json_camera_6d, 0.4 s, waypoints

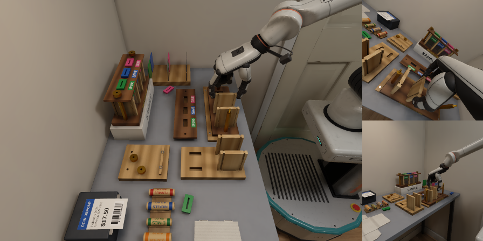R 170 -99 756, 1 67 74, -100 -2 3, 48, tips 21 20 177, 21 114 178, 9 64 89, -15 60 80, -31 59 72. Base. Camera 620, -3 -68 -73
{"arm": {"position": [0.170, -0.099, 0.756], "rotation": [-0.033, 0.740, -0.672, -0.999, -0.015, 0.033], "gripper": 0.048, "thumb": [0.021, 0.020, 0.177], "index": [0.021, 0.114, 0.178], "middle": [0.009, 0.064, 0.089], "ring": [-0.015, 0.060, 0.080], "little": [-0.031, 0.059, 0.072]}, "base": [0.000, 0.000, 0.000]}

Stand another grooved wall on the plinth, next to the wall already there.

{"arm": {"position": [0.172, -0.088, 0.768], "rotation": [-0.034, 0.740, -0.672, -0.999, -0.015, 0.033], "gripper": 0.033, "thumb": [0.024, 0.057, 0.170], "index": [0.024, 0.077, 0.171], "middle": [0.009, 0.064, 0.089], "ring": [-0.015, 0.061, 0.080], "little": [-0.031, 0.059, 0.072]}, "base": [0.000, 0.000, 0.000]}
